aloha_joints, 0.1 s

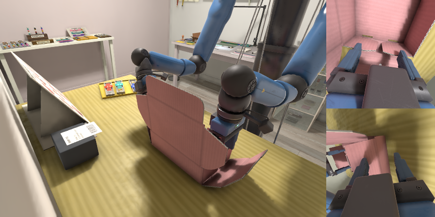R joints 13 17 94 43 -97 6, 579 -174 102, 28 63 -73, -3 -75 -66, 60. L joints -11 26 87 0 -114 -82, 568 123 84, 0 0 -100, -100 4 0, 85. Torso joints 659. Base. Camera 972 285 467, -60 -61 -51, -72 70 2
[-0.188, 0.456, 1.525, -0.002, -1.983, -1.425, 0.90, 0.220, 0.291, 1.639, 0.748, -1.700, 0.106, 0.64, 0.659, 0.000, 0.000, 0.000]

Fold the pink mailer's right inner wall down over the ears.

[-0.184, 0.466, 1.478, 0.003, -1.968, -1.427, 0.91, 0.157, 0.280, 1.627, 0.789, -1.635, 0.156, 0.64, 0.658, 0.000, 0.000, 0.000]
